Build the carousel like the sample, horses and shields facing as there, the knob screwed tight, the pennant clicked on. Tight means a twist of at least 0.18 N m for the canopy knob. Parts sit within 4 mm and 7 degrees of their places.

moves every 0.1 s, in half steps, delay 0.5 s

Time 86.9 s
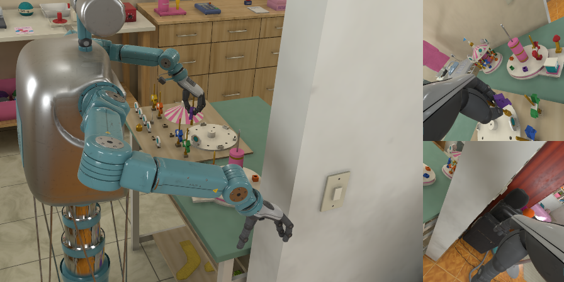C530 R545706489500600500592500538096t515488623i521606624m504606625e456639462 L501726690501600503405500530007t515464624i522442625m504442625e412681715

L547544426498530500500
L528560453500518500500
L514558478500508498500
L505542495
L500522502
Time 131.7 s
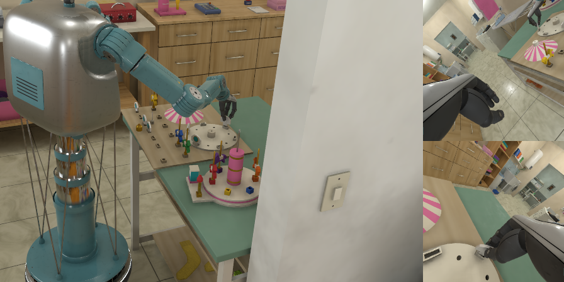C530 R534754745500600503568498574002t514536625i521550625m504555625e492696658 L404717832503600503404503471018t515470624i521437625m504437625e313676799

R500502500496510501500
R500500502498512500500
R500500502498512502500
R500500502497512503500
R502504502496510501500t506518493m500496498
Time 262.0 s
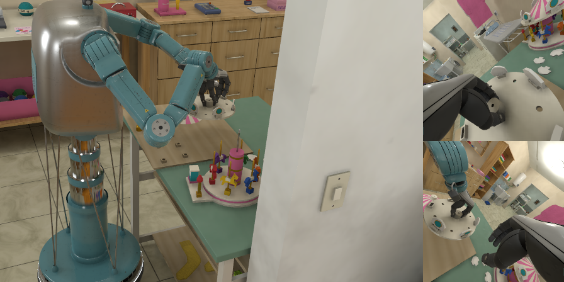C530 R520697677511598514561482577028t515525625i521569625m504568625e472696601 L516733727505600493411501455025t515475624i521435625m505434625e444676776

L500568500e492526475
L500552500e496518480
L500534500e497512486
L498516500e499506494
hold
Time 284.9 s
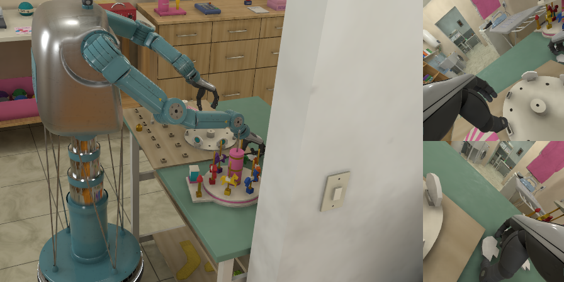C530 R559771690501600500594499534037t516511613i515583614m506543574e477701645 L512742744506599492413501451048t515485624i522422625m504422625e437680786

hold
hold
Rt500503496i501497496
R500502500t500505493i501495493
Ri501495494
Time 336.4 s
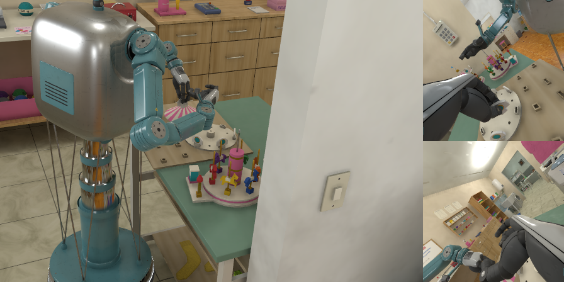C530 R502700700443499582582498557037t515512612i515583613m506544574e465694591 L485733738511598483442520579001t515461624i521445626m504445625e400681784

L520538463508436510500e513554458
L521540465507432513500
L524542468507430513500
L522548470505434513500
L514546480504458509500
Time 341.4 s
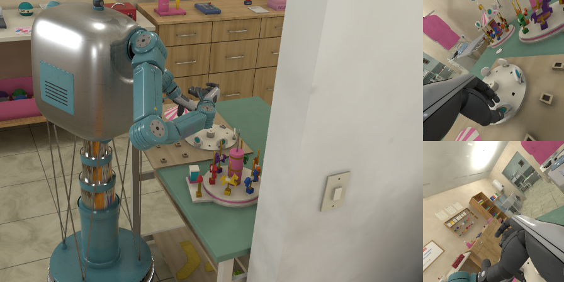C530 R502699700443499582582498557037t515512612i515583613m506544574e465694591 L493754725503600502400503502018t515470625i522437626m504437625e406698765

L502486502
hold
L500500500
hold
hold
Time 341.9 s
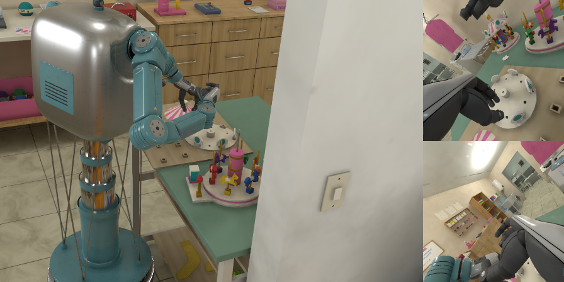C530 R502699700443499582582498557037t515512612i515583613m506544574e465694591 L493737727503600502400503502018t515470625i522437626m504437625e409690770

B502506507
B507519521
B513534536
B516545548
B518551555
B518551556
B516546550
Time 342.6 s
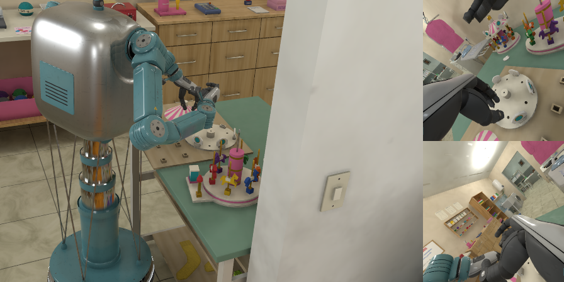C530 R502699701443498582582498557037t515512612i515583613m506544574e465694592 L493736727503600502400503502018t515470625i522437626m504437625e408690771

B512535539
B507521523
hold
hold
hold
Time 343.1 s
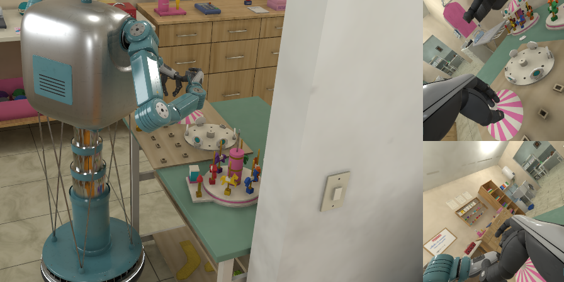C530 R482699738429499570570498571037t515512612i515583613m506544574e465694625 L468736763502600502401503484018t515470625i522437626m504437625e377690790

hold
hold
hold
hold
R513504493497500497500t500501500i500499500
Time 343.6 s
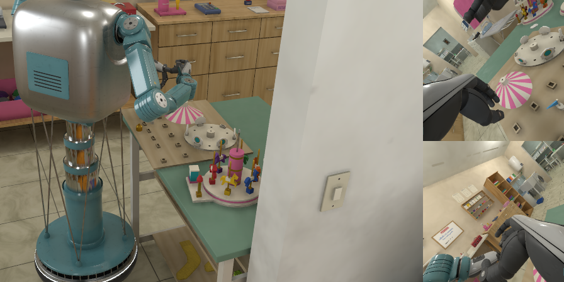C530 R471699752424499565565498576037t515512612i515583613m506544574e463694638 L456736776502600502403503477018t515470625i522437626m504437625e363690796

R527506484496502493500t500505499i500495499m500500499e493498495
R552514466493504485500t500501497i500498497m500500501e488496492
R575520450487504480500t501505499i501495499m500500499e496490491
R595526438484506475500t501509498i501491498m500500497e501492494
R606530431481506471500t500499499i500501499m500500501e507490494
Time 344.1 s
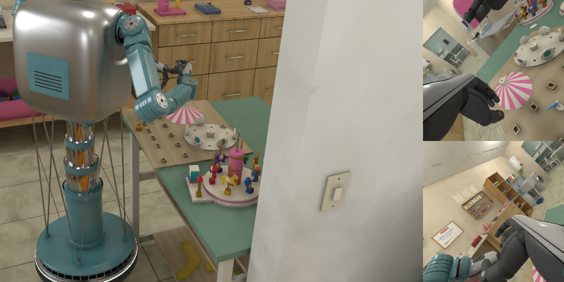C530 R471699752424499565565498576037t515512612i515583613m506544574e463694638 L456736776502600503403503476018t515470625i522437626m504437625e363690796

R609532428481508469500t500496499m500500501e520486498
R611530428481508469500e530480497
R611532430481508469500e533482501
R611532430481508469500e538482506
R609532430481508469500e539486510
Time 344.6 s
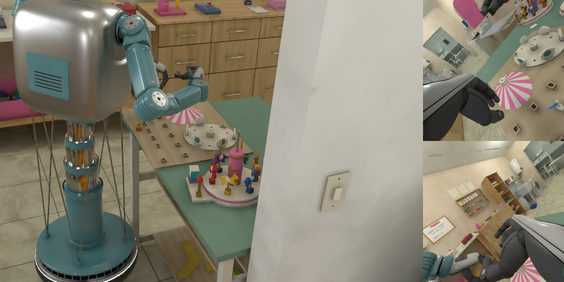C530 R486704743427515567567495574028t515517611i516576612m506544573e462692637 L456736776502600502403503476018t515470625i522437626m504437625e363690796

R609532430481508469500e542486513
R607534431479508470500e545488517
R608538433477508468500e547484518
R606542435474510467500e546486521
R605548438470512466500e546484522
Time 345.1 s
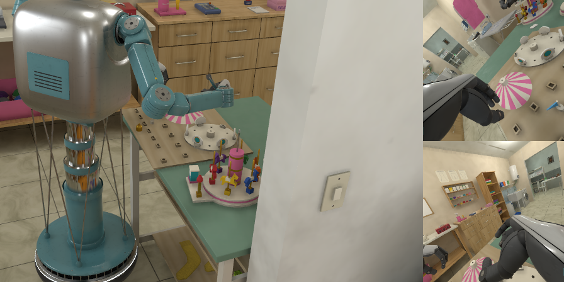C530 R518714722441547566570489571034t515513610i515580610m506544574e471687637 L456736776502600502403503476018t515470625i522437626m504437625e363690796

R602558442463514465500
R597568448455516465500
R589582458444518468500
R581594468436522469500
R571594478437522473500e547470526
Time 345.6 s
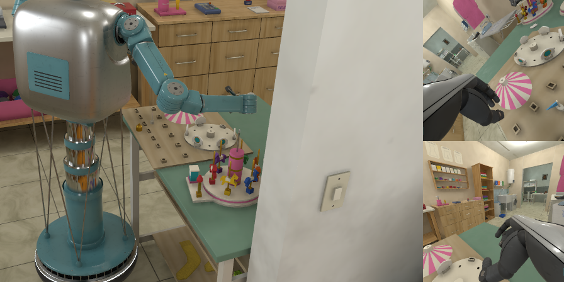C530 R544723706460570559571483568034t515513610i515580610m506544574e481684641 L456736776502600502403503476018t515470625i522437626m504437625e363690796

R558586485446518479500
R535566492466510487500
R514544497486504493500
R500524500
hold
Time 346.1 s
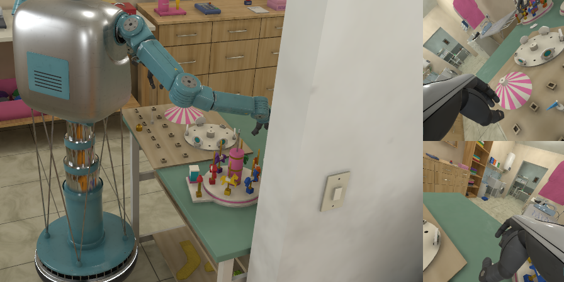C530 R569743692490596526577491564034t515513610i515580610m506544574e491681647 L456736776502600503403503476018t515470625i522437626m504437625e363690796

hold
hold
hold
R500508500
R500520500
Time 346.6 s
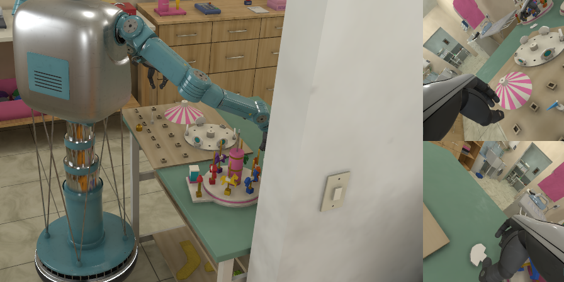C530 R578758688501600501581499558034t515513610i515580610m506544574e497679654 L456736776502600503403503476018t515470625i522437626m504437625e363690796

R500532500
R498540500
R498540500
R500534502500500498500
R500526500
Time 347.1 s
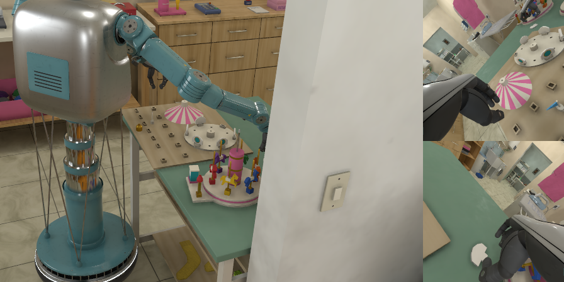C530 R578760689501600501581499558034t515513610i515580610m506544574e497681655 L456736776502600503403503476018t515470625i522437626m504437625e363690796

R500520500
R500512500
hold
hold
R500500500
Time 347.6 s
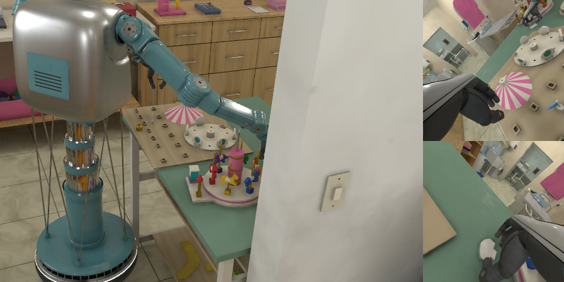C530 R578768689501600501581499558034t515513610i515580610m506544574e497687660 L456736776502600503403503476018t515470625i522437626m504437625e363690796

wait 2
R500502500
R500506500
R500510500
R500510500
R500510500
R500508500
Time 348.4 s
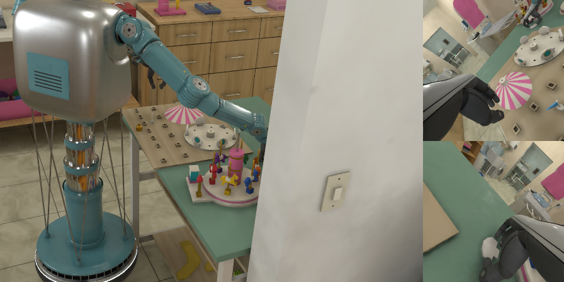C530 R578770689501600501581499558034t515513610i515580610m506544574e497689662 L456736776502600503403503476018t515470625i522437626m504437625e363690796

R500500498
hold
hold
hold
hold
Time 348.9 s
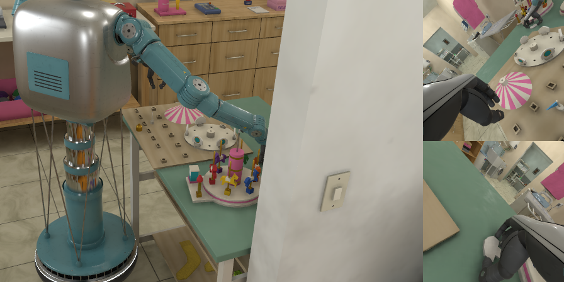C530 R578772689502600501581498558034t515513609i515580610m506544574e497691665 L456736776502600503403503476018t515470625i522437626m504437625e363690796

hold
hold
R500502500
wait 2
R500504500t500503498i500497497
R500506500t501505497i501495497
hold
Rt500502499i500501500
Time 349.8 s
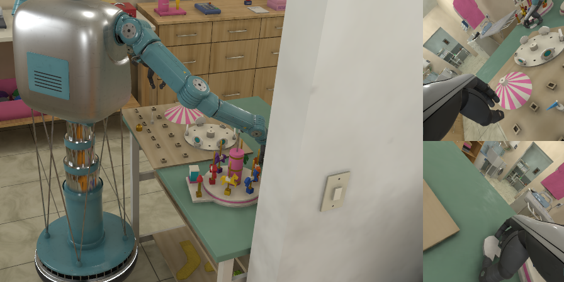C530 R578772688501600501581499558034t515513609i515580610m506544574e497690664 L456736776502600503403503476018t515470625i522437626m504437625e363690796

R500502500t500500501i500499500
Rt499502501i500497500m500500497
hold
Rt500504499i500495499m500500497
Rt501505498i501495498m500500497
Rm500500497
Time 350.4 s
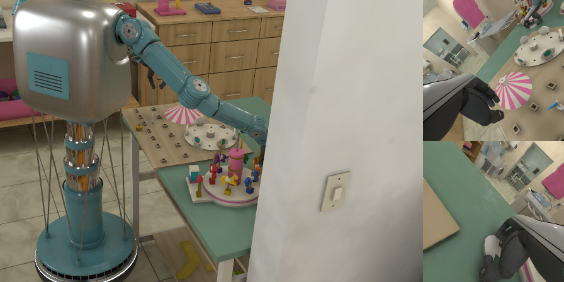C530 R578773688501600501581498558029t516517607i516578608m506544574e497691665 L456736776502600503403503476018t515470625i522437626m504437625e363690796

Ri501495499m500500497
Rm500500497
hold
R500500500m500500497
R500498500
R500492500
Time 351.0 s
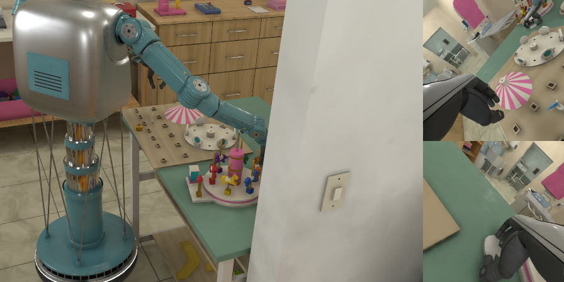C530 R578773688502600501581498558028t516517607i516577607m506544569e497691665 L456736776502600502403503476018t515470625i522437626m504437625e363690796

R500488500t499504499m500501498
R502484500
R502478500
R500472500
R500466500
R500462500
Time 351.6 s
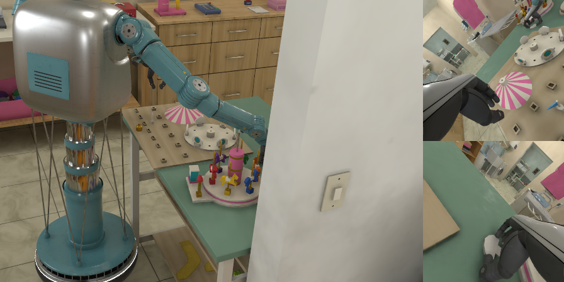C530 R578772688501600501581499558028t517518607i516577608m506544565e497690663 L456736776502600502403503476018t515470625i522437626m504437625e363690796

R500456500
R500464500
R500480502
hold
hold
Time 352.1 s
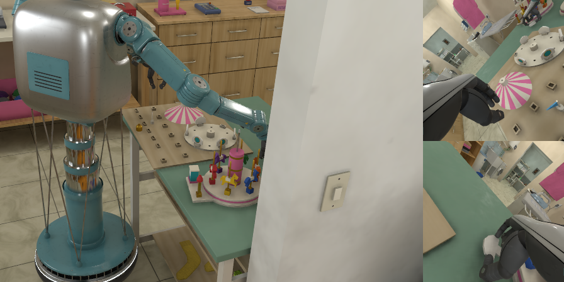C530 R578766688502600500581498558028t516518607i516577608m506545563e497686659 L456736776502600502403503476018t515470625i522437626m504437625e363690796

hold
R487496507505500505500 L489496505
R473492516510498508500 L472492512
R448482534517494513500 L446486524
R427474551525490519500e474492465 L422480534
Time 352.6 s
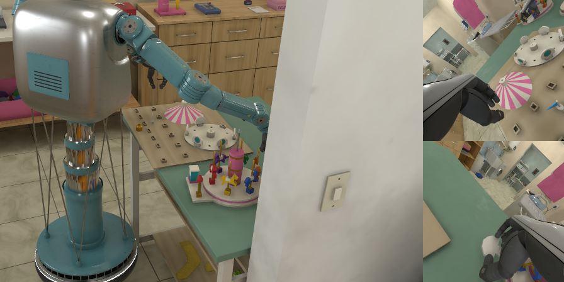C530 R578759689502600501581498558028t516518607i516577608m506545563e497681654 L456736776502600502403503476018t515470625i522437626m504437625e363690796

R408468564530488526500 L401474543
R399466570533486529500 L390470547
R393464573534486531500 L393472544e391472533
R394464575534486533500 L408476539
R394464577535486535500 L435482529
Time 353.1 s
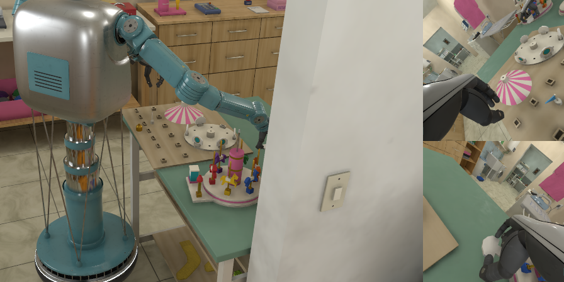C530 R572757692496600507580499560028t516518607i516577608m506545563e495680651 L450735779502600503403503476018t515470625i522437626m504437625e357690799

R394466577533486536500e476522495 L459488517
R394468577533484536500e482522500 L481494508
R394468577531484536500
R395468579531486536500
R393466579529486539500
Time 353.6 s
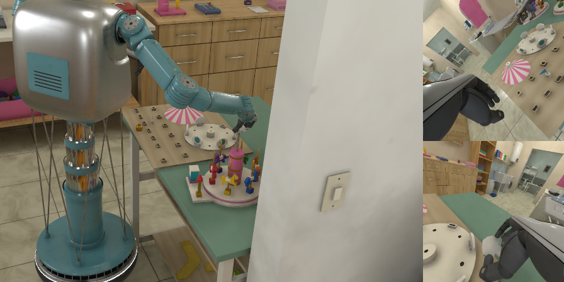C530 R543747713467588534572500569028t516518607i516577608m506545563e485683643 L423727791503600503403503476018t515470625i522437626m504437625e328684808

R392468577529486539500e484538520
R394468577527486539500
R395470579525486539500
R393470579525486539500i500493498
R393468579523486540500
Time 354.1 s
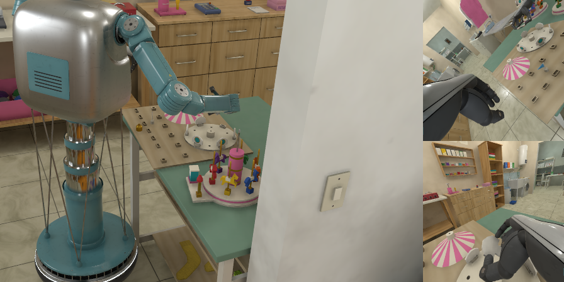C530 R514738734438561549563501578028t516518607i516577608m506545563e479691645 L419726792502600503403503476018t515470625i522437626m504437625e325683809

R395472579523486540500e476552548
R404488573520488536500
R419506559515490531500
R451522536508494519500
R479530515504498507500
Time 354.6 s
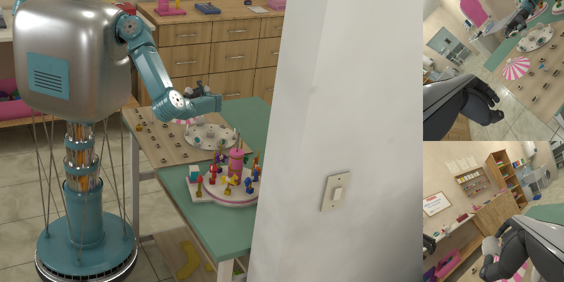C530 R486728754416523550551502586028t516518607i516577608m506545563e474703653 L419726792502600503403503476018t515470625i522437626m504437625e325683809

R497524503
R500510500
hold
hold
hold
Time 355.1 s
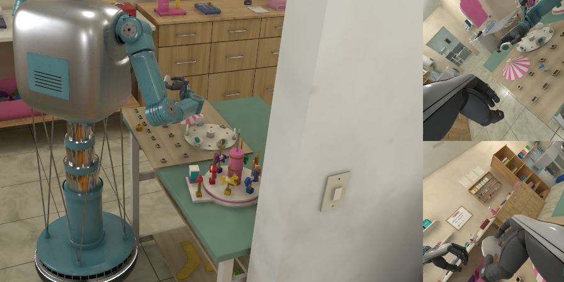C530 R466726769410495543543502590028t516518607i516577608m506545563e468712664 L419726792502600503403503476018t515470625i522437626m504437625e325683809

L511498493500504498500t500501500i500499500m500499500
L526492486500512498500
L552484474499522496500
L574478463498532492500
L596470452497542488500
L609466447497548488500
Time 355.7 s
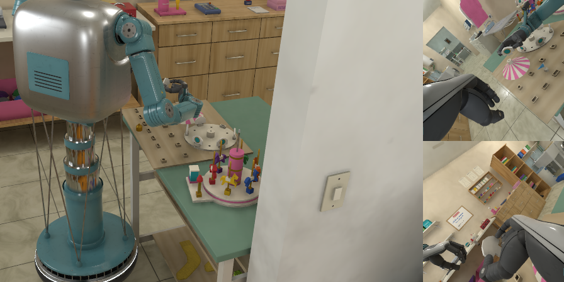C530 R465729769410494543543502590028t516518607i516577608m506545563e467714665 L419726792502600503403503477018t515470625i522437626m504437625e325683809

L614464444495550489500
L612466444493548489500
L602472451493544489500
L585480460494536491500
L552502476496522493500e550496476
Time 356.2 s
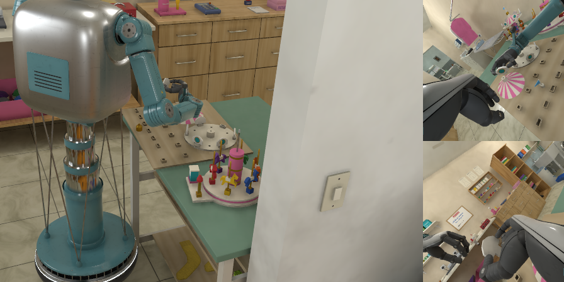C530 R465729769410494543543502590028t516518607i516577608m506545563e467714665 L440720782509600499401510508020t515471625i522436626m504436625e344680809

L521520491
L502520500
L498508500500500500500
hold
hold
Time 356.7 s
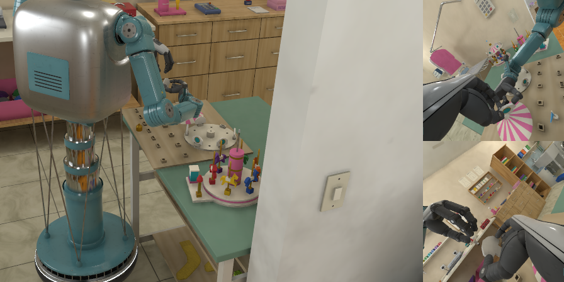C530 R466729769410494543543502590028t516518607i516577608m506545563e467713665 L464714770515598490410518540020t515471625i522436626m504436625e366676803

hold
L500508500500504498500
L500516500497506497500
L502528498498506498500e502506498
L503534497498504500500e504498499
L505530497e505500497
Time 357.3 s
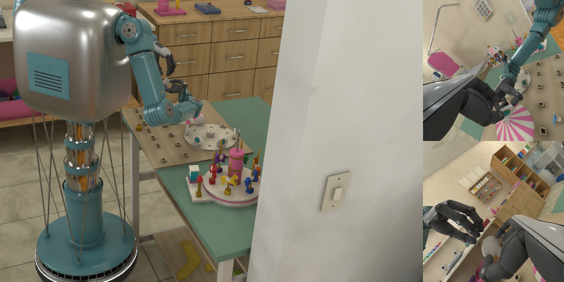C530 R466729769410494543543502590028t516518607i516577608m506545563e467713665 L464717770515598489410518541020t515471625i522436626m504436625e366677802

L503522497e503506495
L502514498e501506496
Le500502498
L500500500
hold
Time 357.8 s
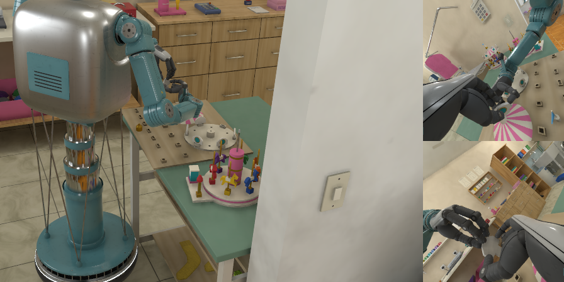C530 R465729769410494543543502590028t516518607i516577608m506545563e467714665 L465723769516598487412520544020t515471625i522436626m504436625e367678801

hold
Lt501493500i500506500m500505500
hold
Lt500493500i500507500m500505500
Lt500494500i500507500m500505500
Lt500494500i500507500m500505500
Lt500494499i499503499m500505500
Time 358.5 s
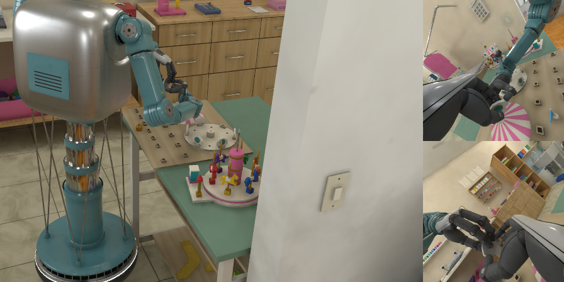C530 R465729769410494543543502590028t516518607i516577608m506545563e467714665 L465725769516598487412520544020t515471625i522436626m504436625e367679801

Lt500499499m500505500
Lt500493498i499507498m500501499
Lt501488496i499511497m500502498
Lt502482494i499513496m500503497
Lt501482494i499514495m500505498
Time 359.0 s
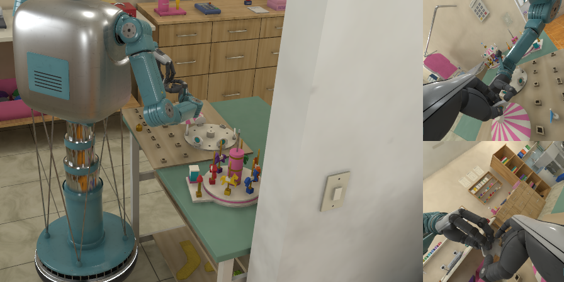C530 R465729769410494543543502590028t516518607i516577608m506545563e467714665 L465725769516598487412520544004t515462625i522444627m504444626e367679801

hold
hold
Rt500502500i500497499
Rt500501500i500500501
Rt500499500i500501500
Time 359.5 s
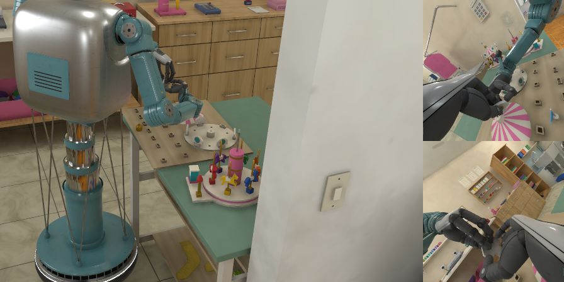C530 R465729769410494543543502590028t516518607i516577608m506545563e467714665 L465725769516598487412520544002t515461625i521445627m504445625e367679801

Rt500498500i500502500
Rt500497501i500503501
Rt499495505i499505506m500499504
Ri499504505m500500506
Rt500496504m500500506
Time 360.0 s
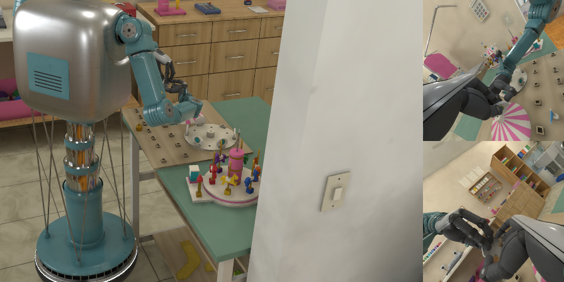C530 R465729769410494543543502590028t515518607i516577608m506545563e467714665 L465725769516598487412520544001t515461625i521446627m504445626e367679801

Rm500500506
Rm500499505
Rm500499504
hold
R503500497
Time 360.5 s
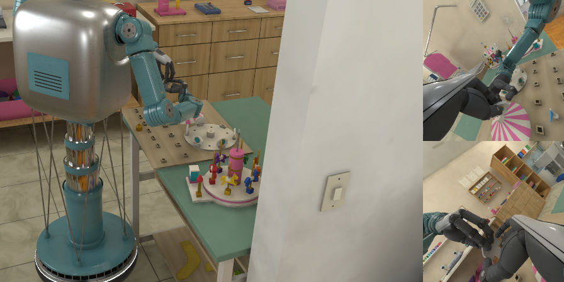C530 R465729769410494543543502590035t515513611i515582613m506544566e467714665 L465725769516598487412520544001t514461625i521446627m504444626e367679801

R511500495
R526502488
R543504480
R554504474
R557502473
